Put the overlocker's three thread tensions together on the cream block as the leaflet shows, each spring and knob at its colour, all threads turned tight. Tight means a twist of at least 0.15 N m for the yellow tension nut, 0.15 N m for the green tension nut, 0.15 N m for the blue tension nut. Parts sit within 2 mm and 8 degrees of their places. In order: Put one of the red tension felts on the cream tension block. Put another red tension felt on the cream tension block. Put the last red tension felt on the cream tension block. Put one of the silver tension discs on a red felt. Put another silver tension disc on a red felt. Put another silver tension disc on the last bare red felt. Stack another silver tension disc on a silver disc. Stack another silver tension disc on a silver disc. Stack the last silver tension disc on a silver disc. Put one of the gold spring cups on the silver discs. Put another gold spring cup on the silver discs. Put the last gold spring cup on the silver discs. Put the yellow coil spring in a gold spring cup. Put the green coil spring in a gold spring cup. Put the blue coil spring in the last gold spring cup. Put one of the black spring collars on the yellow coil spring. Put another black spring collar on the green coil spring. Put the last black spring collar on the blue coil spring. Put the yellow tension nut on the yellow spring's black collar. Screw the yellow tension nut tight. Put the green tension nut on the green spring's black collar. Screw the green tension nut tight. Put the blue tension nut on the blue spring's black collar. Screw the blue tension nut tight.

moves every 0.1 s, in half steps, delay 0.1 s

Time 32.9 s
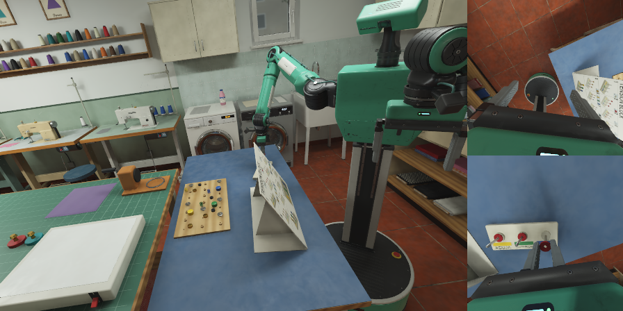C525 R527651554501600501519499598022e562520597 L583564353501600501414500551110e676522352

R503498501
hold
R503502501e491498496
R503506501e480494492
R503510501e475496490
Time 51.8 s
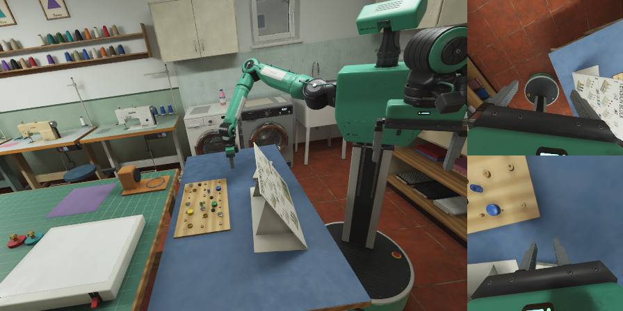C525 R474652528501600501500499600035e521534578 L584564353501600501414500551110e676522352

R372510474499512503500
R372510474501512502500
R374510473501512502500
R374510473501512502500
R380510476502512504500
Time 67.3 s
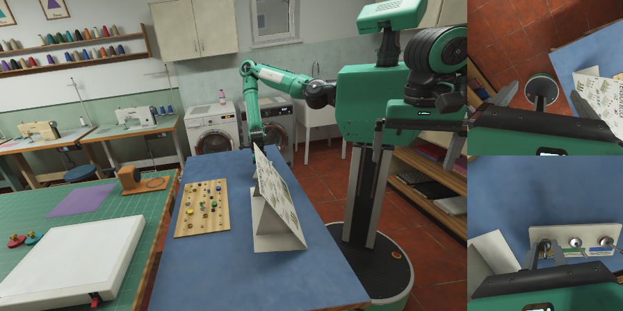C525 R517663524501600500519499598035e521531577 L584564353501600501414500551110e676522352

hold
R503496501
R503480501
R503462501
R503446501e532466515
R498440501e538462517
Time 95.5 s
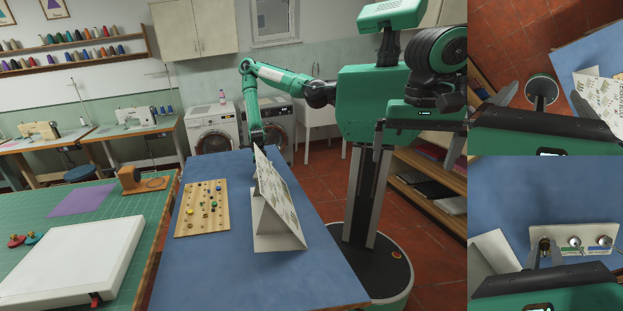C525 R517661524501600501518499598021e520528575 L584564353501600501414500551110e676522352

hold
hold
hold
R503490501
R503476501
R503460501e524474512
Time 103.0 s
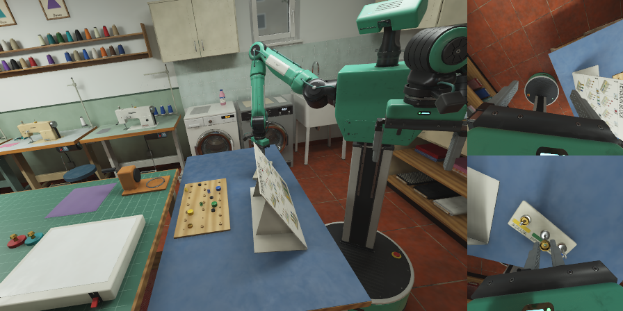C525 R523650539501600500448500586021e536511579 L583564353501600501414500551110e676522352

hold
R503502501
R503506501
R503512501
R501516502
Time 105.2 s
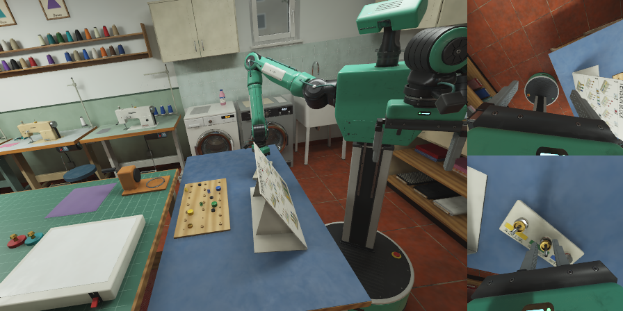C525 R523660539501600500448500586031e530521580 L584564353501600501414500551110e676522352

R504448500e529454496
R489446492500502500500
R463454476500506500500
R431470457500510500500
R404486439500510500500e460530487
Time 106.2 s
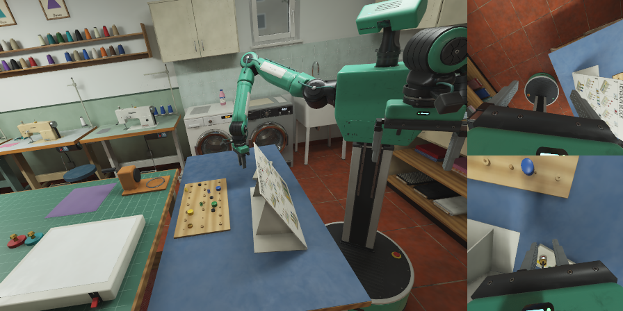C525 R489648515501600500461500592031e518528573 L584564353501600500414500551110e676522352

R406498400499512503500e437592460
R409500398499512503500e440596452
R413500396501512502500
R417500396501514502500
R417498392499514503500
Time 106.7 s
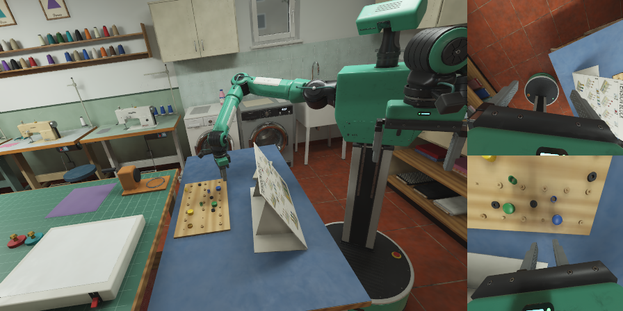C525 R465649488501600501472499596031e503554560 L584565353501600501414500551110e676523352

R419500391499512503500e452604408
R423500389499512503500e459598395
R424498386499512503500
R429502388501512502500
R433502391502512504500
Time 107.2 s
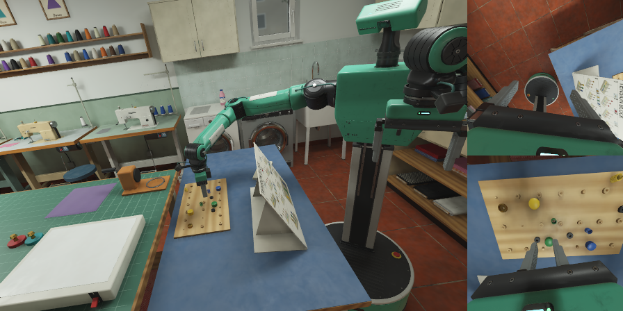C525 R444649458502600500483500599031e493578532 L584565353501600501414500551110e676522352

R441504398500512504500
R453508416500510504500
R468516442500506504500
R481516467500504504500
R492508488
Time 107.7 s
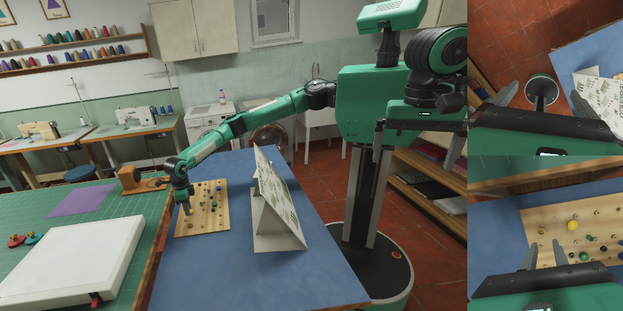C525 R432653436501600501492499600031e492586506 L584565353501600501414500551110e676522352

hold
R502498504
R502498504500500500500
hold
hold
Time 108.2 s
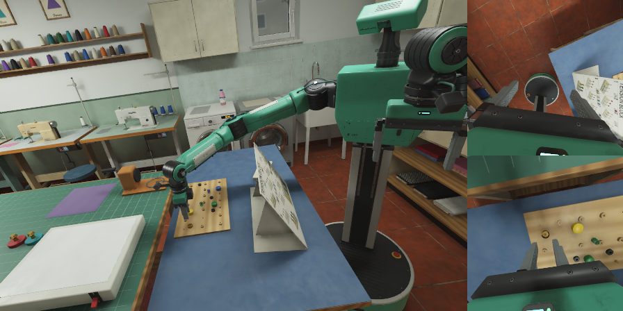C525 R431653435500600501492500600031e492586505 L584564353501600501414500551110e676522352

R503534501
R503568501
R503578501
R503558501
R503532501
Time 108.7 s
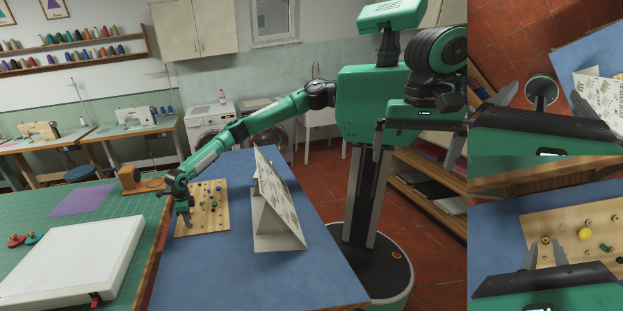C525 R431666435501600501492499600031e494591502 L584565353501600501414500551110e676522352

hold
hold
hold
R503496501500500500469
hold
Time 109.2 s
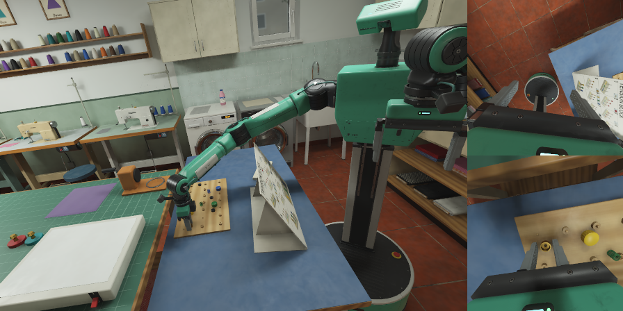C525 R431669435500600501492499600031e494592501 L584564353501600501414500551110e676522352

hold
hold
R504496503
hold
hold
hold
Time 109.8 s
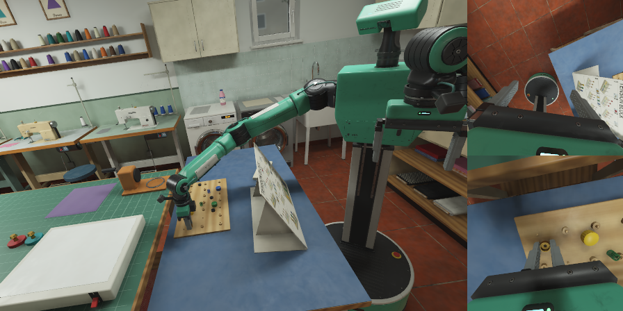C525 R431669435500600501492499600021e494592501 L584564353501600501414500551110e676522352

R504472500
R507448505
R517440529
R533450560
R549466592
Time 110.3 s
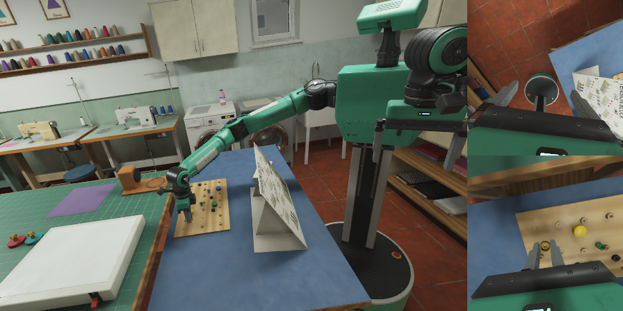C525 R434659441500600501492499600021e492587513 L584565353501600501414500551110e676522352

R562478612
R571484621
R576486621
R579486619
R580486616
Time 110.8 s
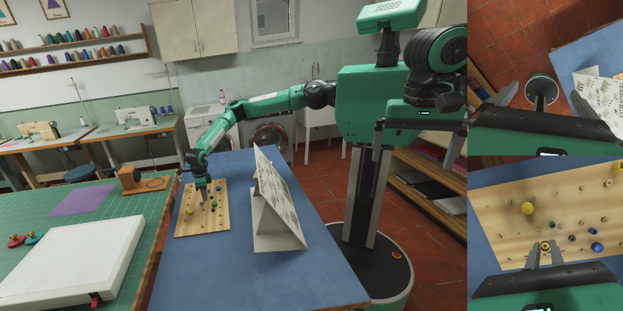C525 R451655471500600500492500600021e497569547 L584564353501600501414500551110e676522352

R580488616
R583488617
R585488614
R586488611
R590488609e553406542
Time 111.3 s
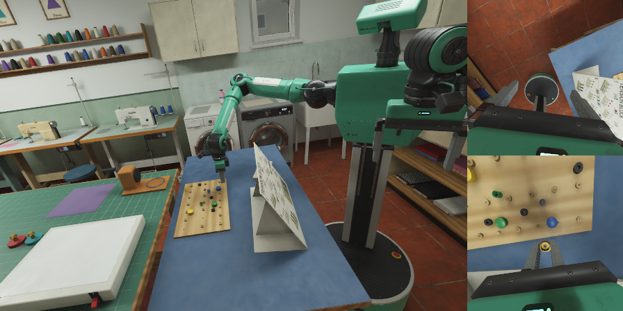C525 R472652501500600500492500600021e509539565 L584564353501600501414500551110e676522352

R592488608
R594488604
R596488604
R600488599
R603488595e558434513
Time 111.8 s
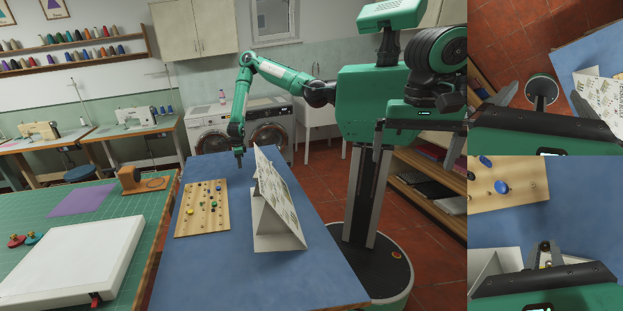C525 R496649528500600500493500600021e524516573 L584564353501600501414500551110e676522352

R606488592e557442511
R606490587e554450508
R601494578e547460508
R593498567e543476514
R570508549e532498524
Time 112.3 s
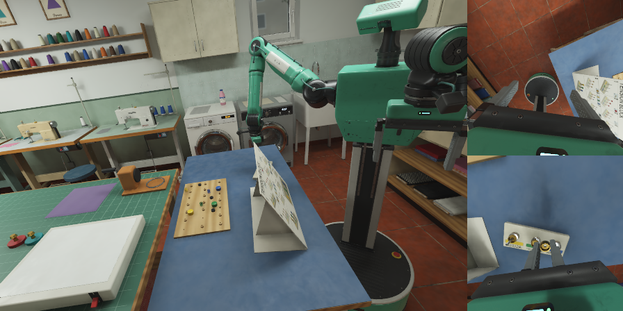C525 R522647550500600500492500600021e539504576 L584564353501600501414500551110e676522352

R548518532e521516527
R524514517
hold
R503498501
hold
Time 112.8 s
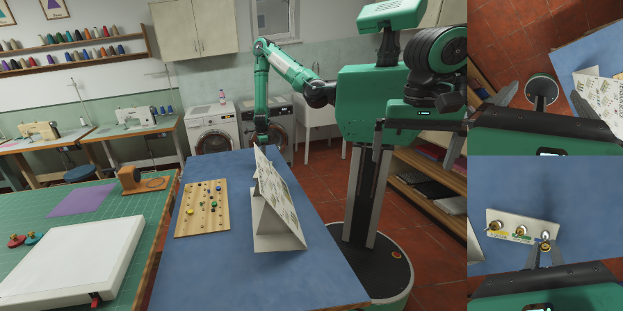C525 R528650554501600500492500600021e542506580 L584565353501600501414500551110e676522352

hold
R503502501
R501504502
R501510502
R501514502
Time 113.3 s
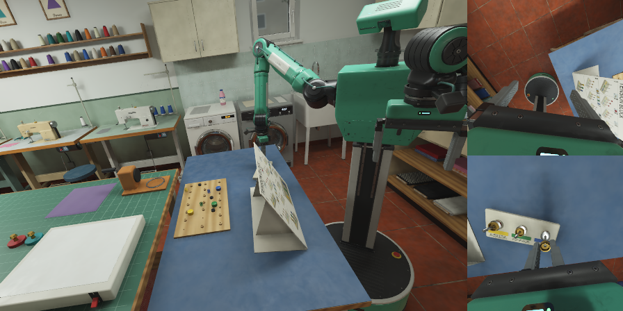C525 R528651554501600500492500600021e541508581 L584564353501600501414500551110e676522352

R503518501
R503522501
R502530499
R502536499
R503530501
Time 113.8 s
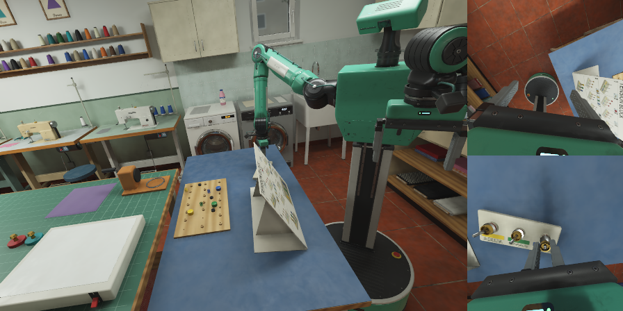C525 R528658554501600500492500600021e539516585 L584564353501600501414500551110e676522352

R503518501
hold
R503500501
hold
hold
hold
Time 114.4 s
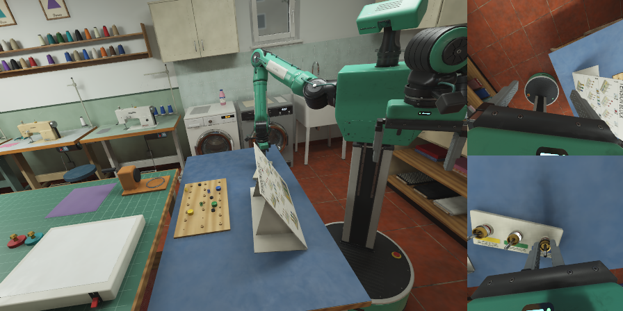C525 R528661554501600500492500600021e539519586 L584564353501600501414500551110e676522352

hold
hold
R503500501
hold
hold
R503498501500500500510
R503498501500500500508
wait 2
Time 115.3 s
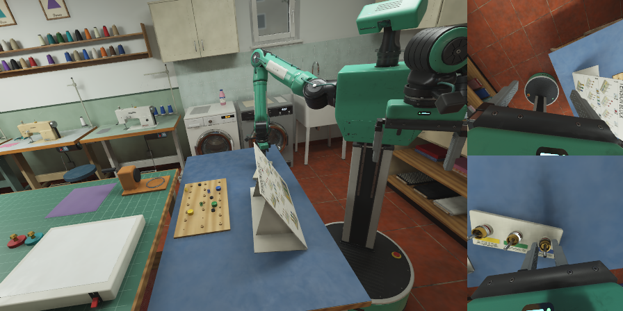C525 R528661554501600501492500600029e539519586 L584564353501600501414500551110e676522352

R502496499
R502484499
R503468501
R504452503
R499444498
R474452489500504500500e491450460
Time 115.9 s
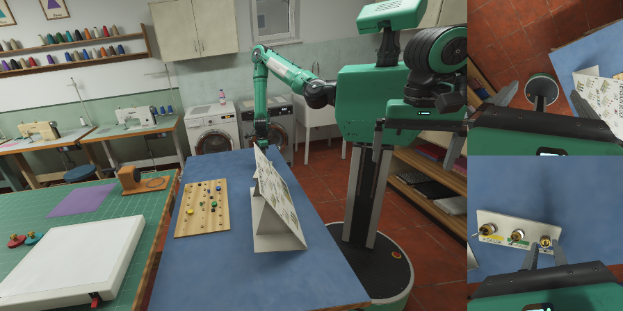C525 R527654554501600501492499600029e540509581 L584564353501600501414500551110e676522352

R442464476500506500500e470468455
R408484462500508500500
R386500453500510500500
R378508446498510501500
R376508447499510503500e456558502
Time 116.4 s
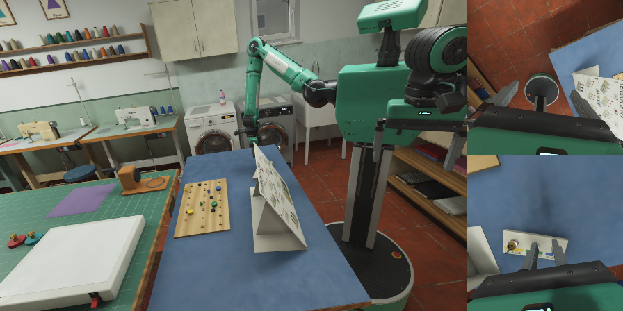C525 R506649545501600501499499600029e529509572 L583565353501600501414500551110e676522352

R379508448499512503500
R379508448501512502500
R377510449500510500500
R374510448500510500500
R374510448499510503500
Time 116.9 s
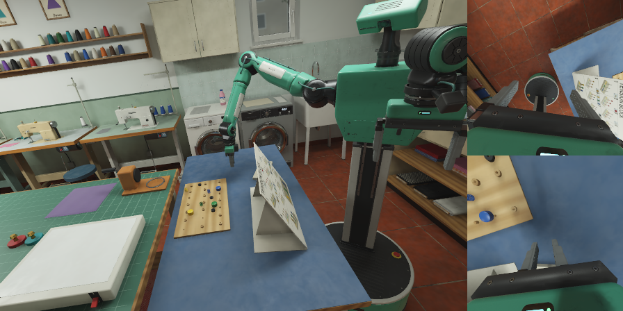C525 R474652531501600501509499600029e516527570 L584564353501600501414500551110e676522352

R377510449499512503500
R380510449499512503500
R379508448501510502500
R377510449501510502500
R376510451501510502500
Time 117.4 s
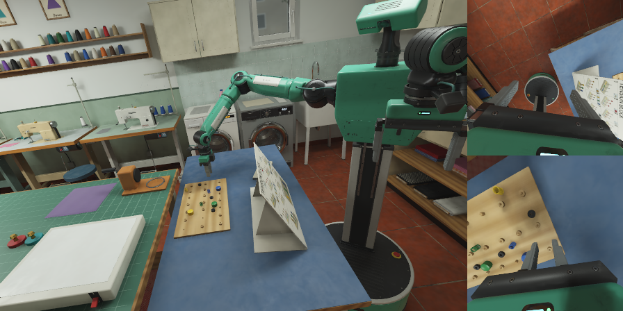C525 R441656517502600500519500598029e503552560 L584564353501600501414500551110e676522352

R385512456502510504500
R398514460502510504500
R428520470502508504500
R454524481
R478514493502502504500
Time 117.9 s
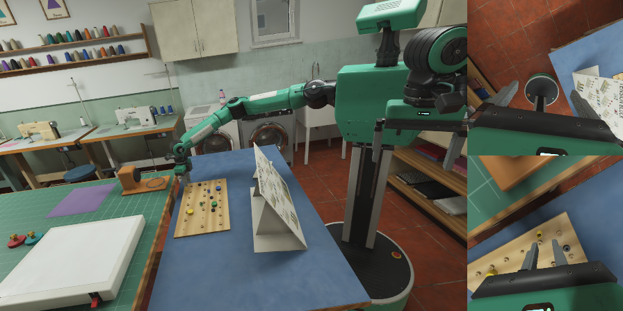C525 R415662505502600500527499596029e496576541 L583565353501600501414500551110e676522352

hold
hold
hold
R503498501
hold
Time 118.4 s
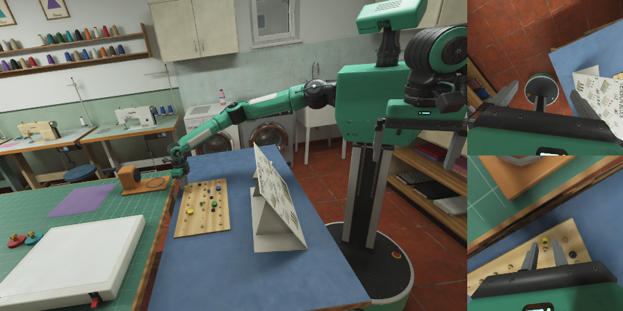C525 R414662505500600501527499596029e495577540 L584564353501600501414500551110e676522352

R503504501500500500495
R503514501
R503520501
R503520501
R504512500
